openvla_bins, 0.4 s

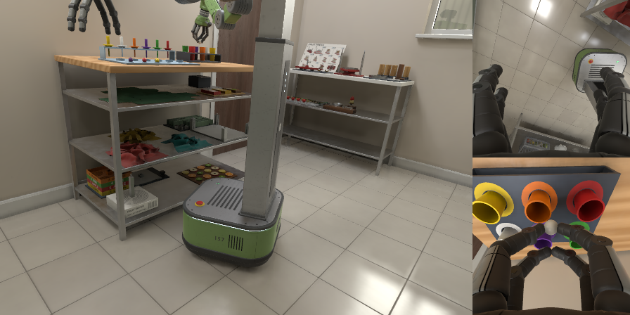R -243 -757 1916, -29 78 55, -75 17 -64, 13, tips 18 -15 147, 18 15 147, -18 7 144, -18 -7 144. L -413 -380 879, -7 94 34, 29 -31 91, 126, tips 18 74 147, 18 -74 147, -18 -74 147, -18 74 147. Base. Camera 962, 7 -94 -34

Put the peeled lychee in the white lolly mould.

144 104 196 127 139 131 0 128 128 128 128 128 128 128 128 128 128 128 128 128 128 128 128 128 128 255 128 128 128 128 128 128 128 128 128 128 128 128 128 128 128
